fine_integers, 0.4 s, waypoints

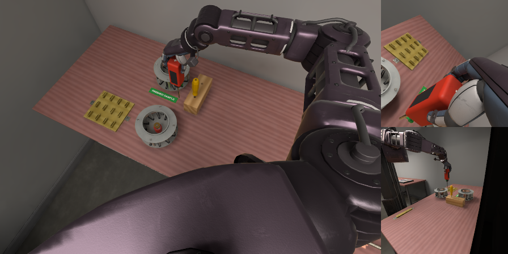R 509 -113 324, 1 0 -100, 70 71 0, 36, tips 13 15 104, 18 63 105, 4 63 105, -11 63 102, -23 59 92. Base. Head -20 67. Camera 107 -23 787, 37 -13 -92, -34 -94 0
50851,-11328,32426,11944,29006,45,3605,1316,1470,10447,1832,6323,10540,396,6347,10535,-1061,6252,10200,-2279,5893,9176,0,0,0,-3444,11686

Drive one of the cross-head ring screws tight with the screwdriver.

42521,-6331,31256,11945,29008,70,2106,1573,4981,9221,1733,4208,9938,408,5339,10281,-1061,5692,10052,-2265,5881,9173,0,-5,0,-3443,11685
